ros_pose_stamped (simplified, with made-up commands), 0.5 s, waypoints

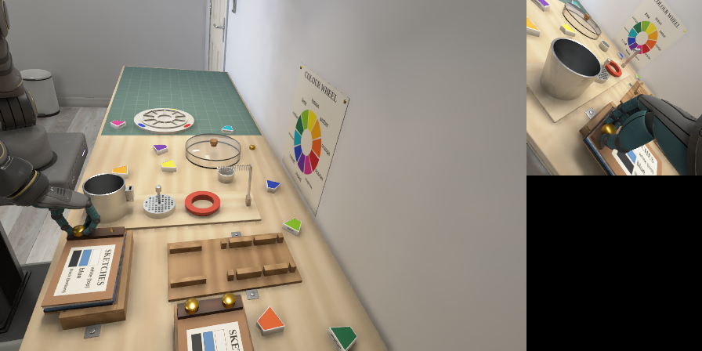R 259 -347 875, -1 0 -100, 99 12 -1, 13, tips 13 26 104, 20 51 105, 5 53 105. Base. Camera 437 -879 1350, 29 79 -54, 95 -27 13
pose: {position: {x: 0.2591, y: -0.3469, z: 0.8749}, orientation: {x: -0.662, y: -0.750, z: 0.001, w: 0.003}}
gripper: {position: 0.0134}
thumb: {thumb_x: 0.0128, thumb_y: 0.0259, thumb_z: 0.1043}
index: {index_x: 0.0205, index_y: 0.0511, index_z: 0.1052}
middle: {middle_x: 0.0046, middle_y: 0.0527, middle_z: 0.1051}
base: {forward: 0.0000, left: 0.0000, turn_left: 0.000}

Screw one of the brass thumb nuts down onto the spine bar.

pose: {position: {x: 0.2567, y: -0.3460, z: 0.8746}, orientation: {x: -0.945, y: -0.328, z: 0.001, w: 0.002}}
gripper: {position: 0.0000}
thumb: {thumb_x: 0.0145, thumb_y: 0.0400, thumb_z: 0.0998}
index: {index_x: 0.0185, index_y: 0.0446, index_z: 0.1027}
middle: {middle_x: 0.0045, middle_y: 0.0458, middle_z: 0.1023}
base: {forward: -0.0005, left: 0.0006, turn_left: 0.000}
